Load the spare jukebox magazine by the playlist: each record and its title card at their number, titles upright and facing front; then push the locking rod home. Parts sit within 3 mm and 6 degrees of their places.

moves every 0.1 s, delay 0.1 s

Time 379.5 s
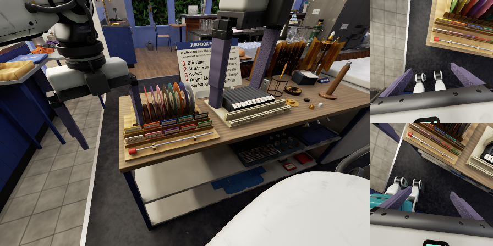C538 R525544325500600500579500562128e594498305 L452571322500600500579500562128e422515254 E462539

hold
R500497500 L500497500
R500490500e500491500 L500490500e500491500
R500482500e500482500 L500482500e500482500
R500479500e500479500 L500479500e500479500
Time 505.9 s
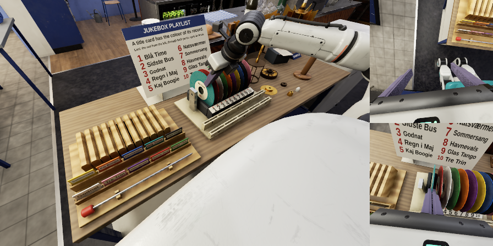C548 R519596385473588538582500558001e602540320 L411568222500600500567500574128e385525157 E459549

R500501500
hold
R500501500500500500512
hold
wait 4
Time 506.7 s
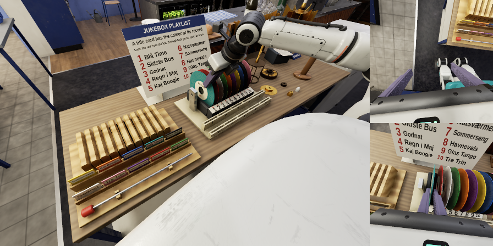C548 R519597385473588538582500558013e602540320 L411568222500600500567500574128e385525157 E459549

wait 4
R500499499
R502492496
R505483493
R508474489
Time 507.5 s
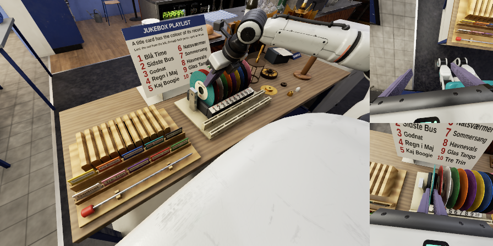C548 R520595384473588538582500558013e603540319 L411568222500600500567500574128e385525157 E459549

R509469485500499499505
R502473481499496498500
R491483479499493497500
R477496476499489494500
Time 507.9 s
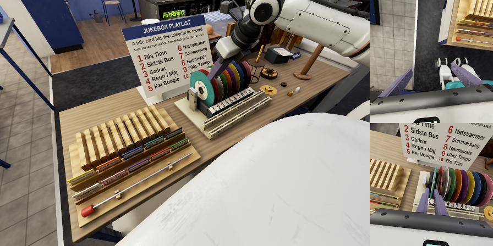C548 R522582377473589537579499561018e605540317 L411568222500600500567500574128e385525157 E459549

R468505473498485493500
R464509471498484492500
R464509471498484492500e472493523
R464509472498484493500e470490522
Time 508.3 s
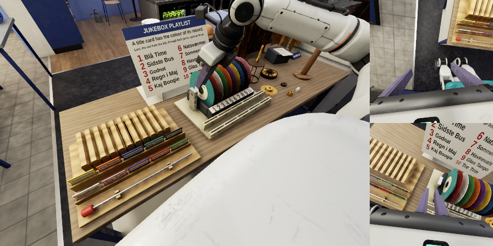C548 R510584366475592531566493575018e597539325 L411568222500600500567500574128e385525157 E459549

R464509472498484493500
R464509471498484493500
R465509471498484493500
R465508472498484493500
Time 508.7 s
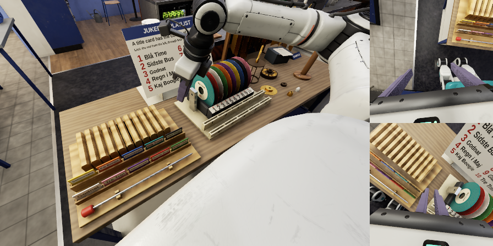C548 R492588351480596521541488590018e582535335 L411568222500600500567500574128e385525157 E459549

R465508472498484493500e455493516
R465509472499483493500e453491512
R465509472499484493500
R465508472498484493500
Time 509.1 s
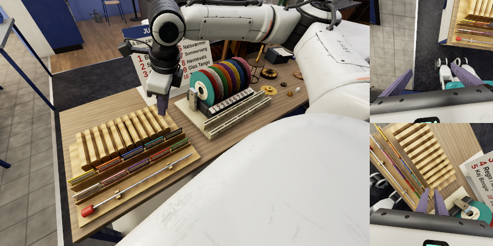C548 R476592339487598515516487598018e562531342 L411568222500600500567500574128e385525157 E459549

R465508472498484493500
R465508472498484493500
R465508472498484493500
R465508473499484493500
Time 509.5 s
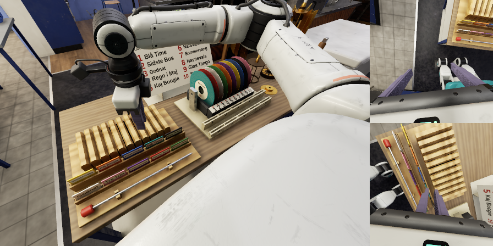C548 R461595326496599510490490599018e538531343 L411567222500600500567500574128e385525157 E459549

R466508473499484494500e450499487
R466509472498484494500e451499483
R466509473498484493500
R467509474499485494500
